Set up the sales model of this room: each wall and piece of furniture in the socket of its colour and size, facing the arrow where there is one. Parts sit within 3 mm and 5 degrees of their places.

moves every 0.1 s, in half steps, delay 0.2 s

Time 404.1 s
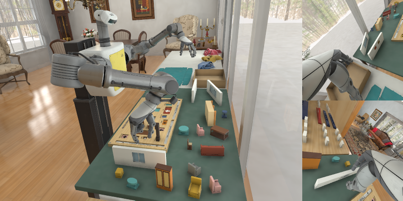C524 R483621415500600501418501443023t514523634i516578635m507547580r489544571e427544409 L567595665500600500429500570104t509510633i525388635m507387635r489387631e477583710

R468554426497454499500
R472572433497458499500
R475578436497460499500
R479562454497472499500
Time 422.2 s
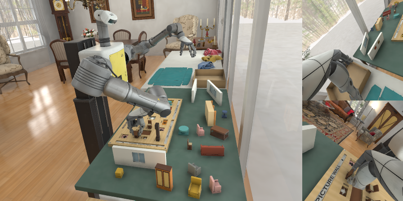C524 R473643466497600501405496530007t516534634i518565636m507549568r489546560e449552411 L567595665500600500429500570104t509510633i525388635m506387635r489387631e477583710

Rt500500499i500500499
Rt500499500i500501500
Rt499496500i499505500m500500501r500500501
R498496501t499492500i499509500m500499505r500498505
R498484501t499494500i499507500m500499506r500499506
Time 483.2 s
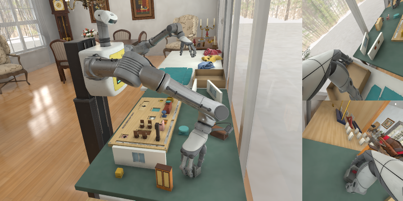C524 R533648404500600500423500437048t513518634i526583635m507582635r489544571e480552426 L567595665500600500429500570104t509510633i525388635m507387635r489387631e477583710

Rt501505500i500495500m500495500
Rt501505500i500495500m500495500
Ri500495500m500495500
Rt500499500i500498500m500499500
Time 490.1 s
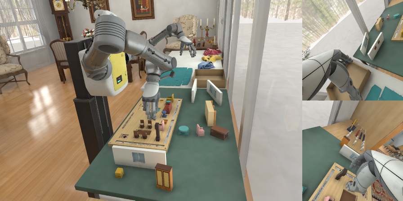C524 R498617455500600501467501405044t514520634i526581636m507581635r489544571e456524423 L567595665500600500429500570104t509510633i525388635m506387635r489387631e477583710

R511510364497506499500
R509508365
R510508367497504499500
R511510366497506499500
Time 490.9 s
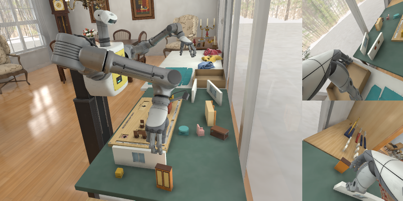C524 R502621400500600502461501408044t514520634i526581636m507581635r489544571e435533413 L567595665500600500429500570104t509510633i525388635m507387635r489387631e477583710

R502516472
R501506491
hold
hold
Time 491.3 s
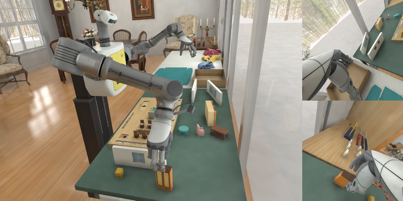C524 R503625389500600500460500409044t514520634i526581636m507581635r489544571e436535413 L567595665500600500429500570104t509510633i525388635m507387635r489387631e477583710

R498516501500500500500i499499500m500499500
R498532501
R500538500t500506499i499496499m500497499
R500532500t500501500i500498500m500499500
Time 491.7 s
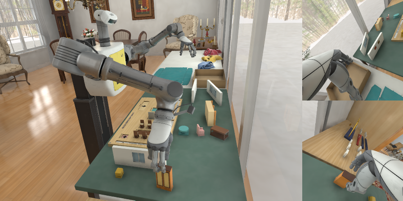C524 R503627389500600500460500409044t514520634i526580636m507580635r489544571e438536413 L567595665500600500429500570104t509510633i525388635m507387635r489387631e477583710

R496518501t500501500m500499500
R497506503t500508499i500496499m500495499r500500498
Rt500500501i500501500m501500500r500500501
Rm500501500r500500501
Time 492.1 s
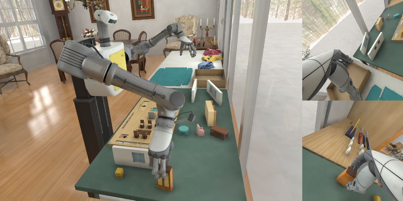C524 R503633389500600500460500409039t514523634i525578635m507578635r489544571e440537412 L567595665500600500429500570104t509510633i525388635m507387635r489387631e477583710

Rt500498501i500501501m500500501
Rt501504500i500496500m500496500
Rt501506500i500495500
Rt501505500i500495500m500495500
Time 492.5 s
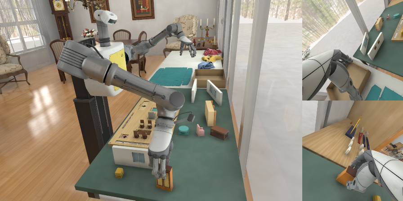C524 R504633389500600500460500409035t514525634i525577636m507576635r489544571e440537412 L567595665500600500429500570104t509510633i525388635m507387635r489387631e477583710

Rt501504500i500495500m500496500
Rt501504500i500495500m500496500
Rt501504500i500495500m500495500
Rt501504500i500495500m500495500
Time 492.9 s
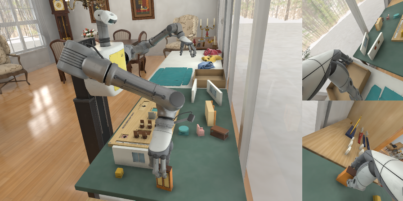C524 R503633389500600500460500409023t515531634i525570636m507570635r489544571e440537412 L567595665500600500429500570104t509510633i525388635m507387635r489387631e477583710

Rt500501500i500499500m499500500
Rt501512496i499495498m500496498r500500498
Rt502523492i499490496m499492496r500500497
Rt503528489i498486495m500487494r500500497
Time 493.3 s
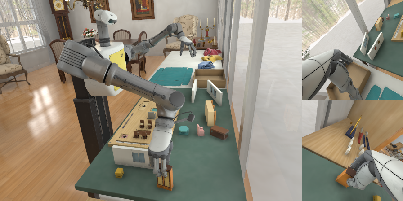C524 R503633389500600500460500409020t515532634i525568636m507569635r489544571e440537412 L567595665500600500429500570104t509510633i525388635m507387635r489387631e477583710

R497496499t502526490r500500497
R498482501t502526490i498485495m499487494r500500497
R501464504t502526490r500500497
R508434518500502500500t502526490r500500497
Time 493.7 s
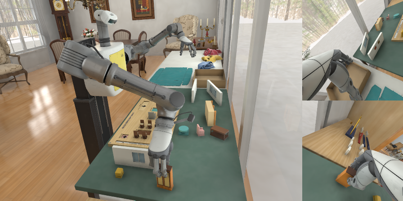C524 R503633389500600500460500409018t516534634i526568635m507569635r489544567e439537412 L567595665500600500429500570104t509510633i525388635m507387635r489387631e477583710

R515406533500504500500t502526490r500501497
R520392544500506500500t502526490r500501497
R523398551500508500500t502526490r500501497
R525422557500510500500t502526490
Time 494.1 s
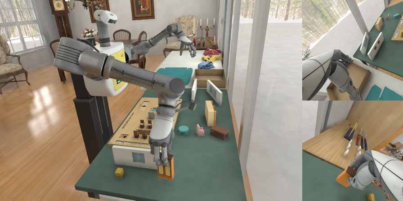C524 R507615395500600500457500410018t516534634i526568635m506568635r489545563e437532414 L567595665500600500429500570104t509510633i525388635m507387635r489387631e477583710

R523452564501514502500t502526490r500501498
R524480582501520502500t502526490e564478523
R530498606500528500500t502526490m500487495r499501499
R527506622500536500500t502526490
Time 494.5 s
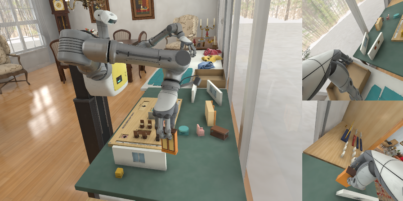C524 R511603406500600500450500413018t516534634i526568635m506568635r489546560e444527417 L567595665500600500429500570104t509510633i525388635m507387635r489387631e477583710

R519508630501540502500t502526490
R511510631501544502500t502526490e588500537
R504510629503550501500t502526490e582502539
R497510629503554501500t502526490e572508536
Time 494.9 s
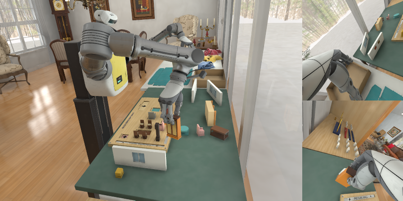C524 R516605432500600499429499430018t516534634i526568635m507568635r488546560e462526424 L567595665500600500429500570104t509510633i525388635m507387635r489387631e477583710

R494510630503556501500t502526490e565512534
R487510630503558501500t502526490e558512532
R483510629502560499500t502526490e550510530
R478510627502562499500t502526490e540510525
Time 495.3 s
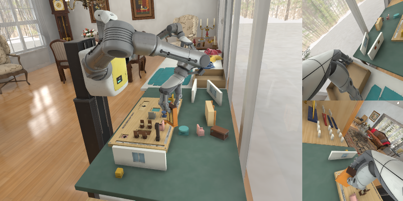C524 R516607460499600499407499462018t516534634i526568635m507568635r488546560e476527431 L567595665500600500429500570104t509510633i525388635m507387635r489387631e477583710

R476512621504560501500t502526490m499487494e531512519
R479520597504550501500t502526490
R483536571504540501500t502526490
R485562551504530501500t502526490
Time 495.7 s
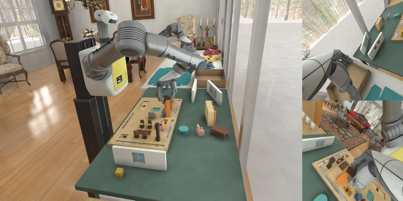C524 R512610488499600499400499508018t516534634i526568635m507568635r488546560e483529436 L567595665500600500429500570104t509510633i525388635m507387635r489387631e477583710

R487580538504522499500t502526490
R491570524502514499500t502526490
R495548510t502526490
R497524503t502526490
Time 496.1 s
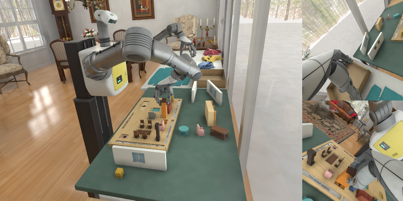C524 R510623497498600500403498524018t516534634i526568635m507568635r488546560e488537437 L567595665500600500429500570104t509510633i525388635m507387635r489387631e477583710

Rt502526490
Rt502526490
R497498497502500499500t502526490i497485495
Rt502526490
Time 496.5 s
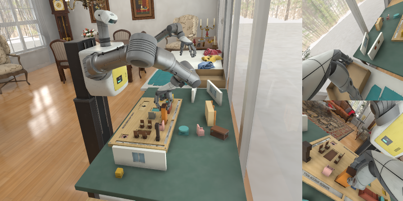C524 R510627498498600500403498525018t516534634i526568635m507568635r488546560e489539437 L567595665500600500429500570104t509510633i525388635m507387635r489387631e477583710

Rt502526490
R497502499502504499500t502526490
R499506498502506499500t502526490
R499508496t502526490
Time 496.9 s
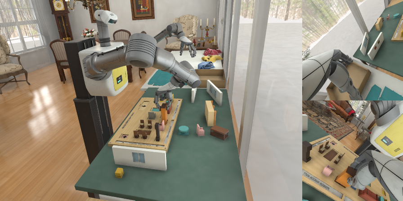C524 R510627498498600501404498526018t516534634i526568635m507568635r488546560e489539436 L567595665500600500429500570104t509510633i525388635m507387635r489387631e477583710

R499508498t502526490e506500504
R497510499t502526490
R498508501t502526490
R497504499t502526490
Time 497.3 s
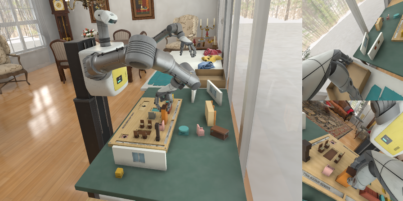C524 R510630497498600502404498528018t516534634i526568635m507568635r488546560e489540437 L567595665500600500429500570104t509510633i525388635m507387635r489387631e477583710

Rt502526490
R497500499t502526490
Rt502526490
Rt502526490
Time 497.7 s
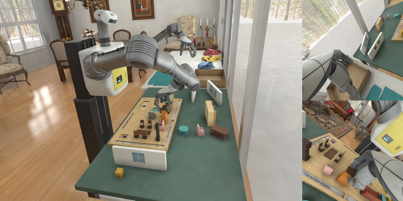C524 R510630497498600501404498528018t516534634i526568635m507568635r488546560e489540437 L567595665500600500429500570104t509510633i525388635m507387635r489387631e477583710

Rt502526490
Rt501513496i499492498m499493498
Rt500499500i500499500m500499500
Ri500501500m500501500
hold
Rt500501500i500501500m500501500
Rt500499500i500501500m500501500
Rt499496500i500505500m500505500r500500501
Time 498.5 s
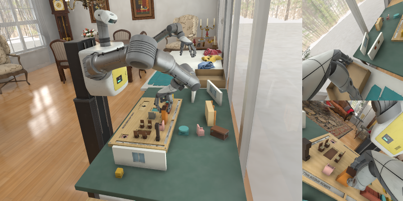C524 R510630497498600501404498528022t515531634i526570636m507570635r488546560e489540437 L567595665500600500429500570104t509510633i525388635m507387635r489387631e477583710

Rt499491500i500509500m500509500r500498505
R499490496500502500500t498489500i500510500m500511500r501497507
R504474492500504500500t498489500i500510500m500511500r501497507
R512458484499508498500t498490500i500510500m500510500r501499506
R523448474499514498500t499491500i500509500m500508500r500500504
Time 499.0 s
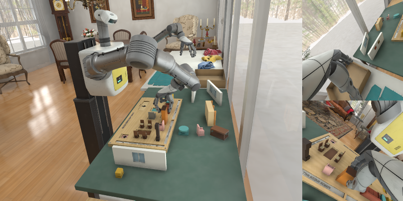C524 R511628497498600501404498529046t514520634i526581636m507582635r489543567e488539436 L567595665500600500429500570104t509510633i525388635m506387635r489387631e477583710

R535454459500522500500
R550472446500530500500
R558504439499534498500r500500501
R556540440499534498500
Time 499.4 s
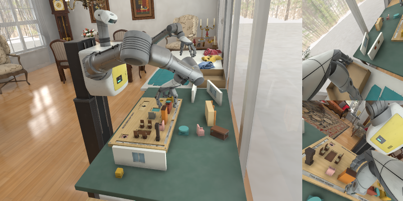C524 R517619490499600501409498541062t512512634i526590636m507590635r489543571e483536432 L567595665500600500429500570104t509510633i525388635m506387635r489387631e477583710

R550570446497530499500e513544496
R543590452497528499500e521554500
R533586464497520497500e521554501
R518564477499512496500e515540501
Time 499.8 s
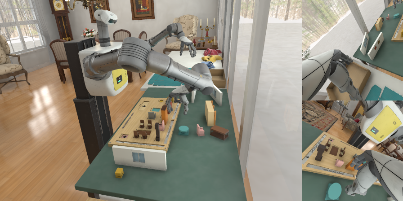C524 R529629478499600501421499561063t512511634i526590636m507590635r489543571e485545431 L567595665500600500429500570104t509510633i525388635m507387635r489387631e477583710

R505538490
hold
R498502501
R498498501500500500500
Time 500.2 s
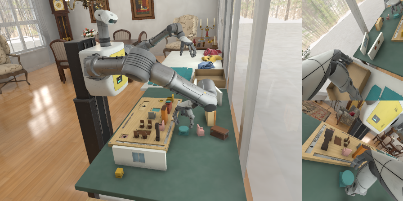C524 R533641474500600501426500567063t512511634i526590636m507590635r489543571e486550431 L567595665500600500429500570104t509510633i525388635m506387635r489387631e477583710

hold
R497500499
hold
hold
R497500499
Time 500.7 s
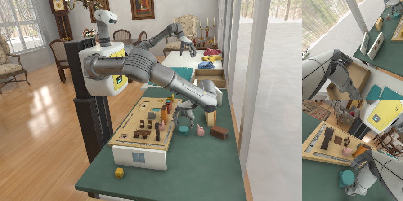C524 R533642475500600500426500567063t512511634i526590636m507590635r489543571e486551431 L567595665500600500429500570104t509510633i525388635m507387635r489387631e477583710

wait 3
R497508499
R497516499
R497520499
R497518499
R497512499
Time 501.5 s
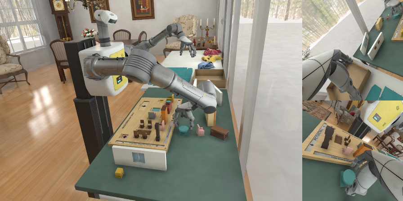C524 R533644475500600500426500567063t512511634i526590636m507590635r489543571e487553431 L567595665500600500429500570104t509510633i525388635m507387635r489387631e477583710

hold
hold
hold
Rt501504500i500497500m500496500
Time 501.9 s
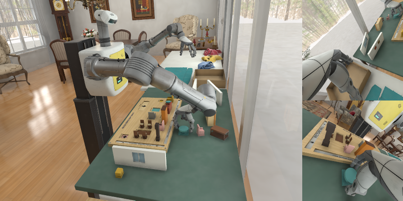C524 R533646474500600500426500567063t512511634i526590636m507590635r489543571e487554431 L567595665500600500429500570104t509510633i525388635m507387635r489387631e477583710

Rt501505500i500495500m500495500
Rt501505500m500495500
Rt501504500i500495500m500495500
Rt501504500i500495500m500495500
Rt501504500i500494500m500495500
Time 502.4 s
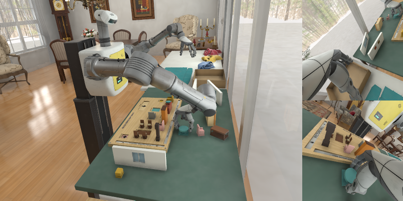C524 R533646474500600500426500567052t513517634i526585636m507584635r489543571e487554431 L567595665500600500429500570104t509510633i525388635m507387635r489387631e477583710

Rt501504500i500494500m500495500
Rt500499500i500494500m499500500
Rt500506499i499497499m500498499
Rt501518497i499493498m500493498r500500497
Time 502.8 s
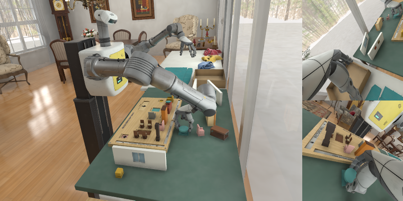C524 R533646474500600500426500567046t513517634i526578636m507580635r489543571e487553431 L567595665500600500429500570104t509510633i525388635m507387635r489387631e477583710

Rt503529493i498488497m500488496
Rt502529493i498486497m499487496r500500497
R497490499t502529493i498484497m499485496r500500497
R496476499t502528493r500500497
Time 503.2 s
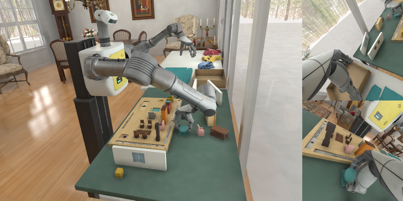C524 R533646474500600500426500567042t514521634i526579635m507579635r489543568e487554431 L567595665500600500429500570104t509510633i525388635m507387635r489387631e477583710

R491454511t502529493m500486496r500500497
R482428529t502529492r500501497
R473410547500502500500t502530492r500501497
R465402560t502530492r500501497
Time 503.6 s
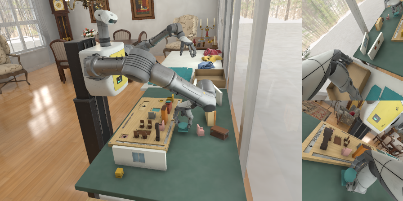C524 R530635479500600500426500567042t514520634i526578636m507579635r489544564e485548430 L567595665500600500429500570104t509510633i525388635m506387635r489387631e477583710

R461406567t502529492e486444509
R459412570501502502500t502529492r500501498e490444514
R458430570t502529492
R456458573503502501500t502529492i498485496r500502499
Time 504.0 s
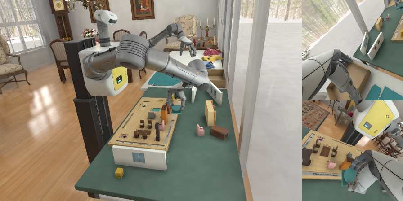C524 R524617491501600500427501568042t514520634i526578636m507579635r489545561e481535431 L567595665500600500429500570104t509510633i525388635m507387635r489387631e477583710

R454484580503502501500t502529492
R452498585t502529492
R450518587503502501500t502529493
R452544585t502529493
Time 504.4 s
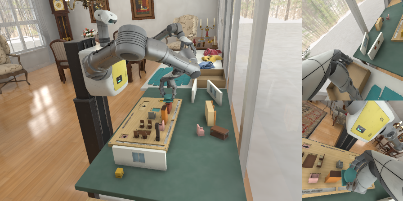C524 R514612508500600500428500569042t514520634i526578636m507579635r489547560e483530435 L567595665500600500429500570104t509510633i525388635m507387635r489387631e477583710

R451564583503502501500t502529493e553524540
R451574583t502529493
R454580580502502499500t502529493
R460582572t502530493
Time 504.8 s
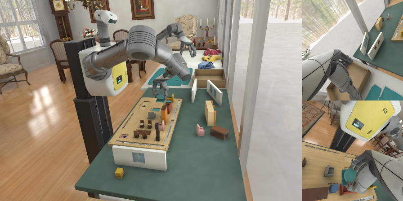C524 R503626529499600500428500570042t514520634i526578635m507578635r489547560e493534443 L567595665500600500429500570104t509510633i525388635m507387635r489387631e477583710

R470572550502502499500t502530493
R481552525t502530493
R490532509t502530492
R496514501t502530492
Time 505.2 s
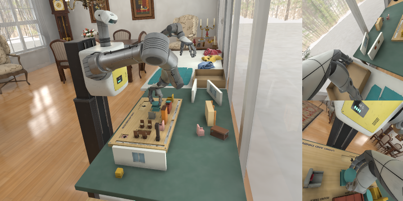C524 R498639537499600500429500571042t514520634i526578635m507579635r489547560e503543452 L567595665500600500429500570104t509510633i525388635m507387635r489387631e477583710

Rt502530492
Rt501530492
Rt501530492
R497500499t501530492
R497504499501500497500t501530492
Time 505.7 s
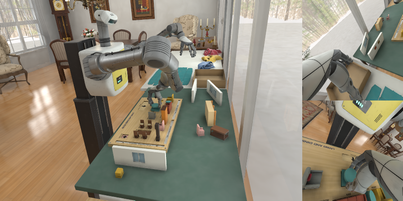C524 R498641538500600501429499571042t514520634i526578635m507579635r489547560e504544452 L567595665500600500429500570104t509510633i525388635m506387635r489387631e477583710

R497506499501498497500t501530492
R497508499t501530492
R498510501t501530492
R498510501t501530492
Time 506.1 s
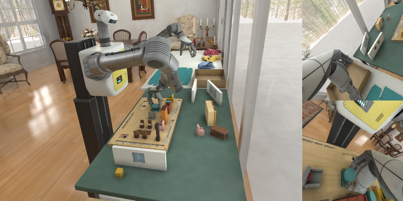C524 R498642538501600501429500570042t514520634i526578635m507579635r489547560e504545452 L567595665500600500429500570104t509510633i525388635m506387635r489387631e477583710

R497506499t501530492
Rt501530492
R497502499t501529492
Rt501529492
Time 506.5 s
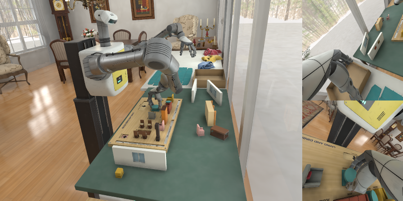C524 R498643538501600501429500570042t514520634i526578635m507579635r489547560e504546453 L567595665500600500429500570104t509510633i525388635m507387635r489387631e477583710

Rt501529492
R497498499t501529492
Rt501529492
Rt501529493
Rt501529493
R497500499t500518496i499491498m500492497
Rt500503500i500499500m500498500
R497500499500502500500t500499500i500501500m500501500
hold
Ri500501500m500501500
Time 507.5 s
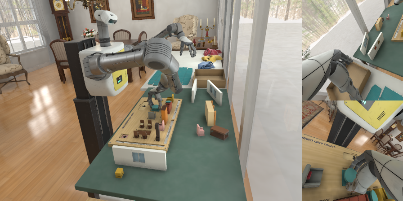C524 R498643538500600501429500570045t513518634i526579636m507579635r489547560e504546453 L567595665500600500429500570104t509510633i525388635m506387635r489387631e477583710

Rt500500499i500501500m500501500
Rt499497500i500504500m500504500
Rt499494500i500508500m500508500r500498504
R497494499t499495500m500506500r500497507
R497478499t500498500i500504500r500497507
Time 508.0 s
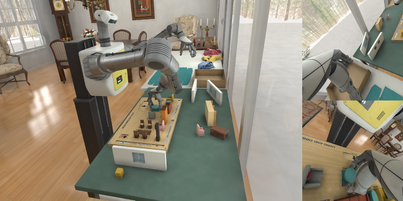C524 R498643538500600501429500571056t513514634i526586636m507586635r489545563e504546453 L567595665500600500429500570104t509510633i525388635m506387635r489387631e477583710

R502460493r500499506
R513448481500504500500t500501500r500500504
R529446461500512500500
R550452433500520500500
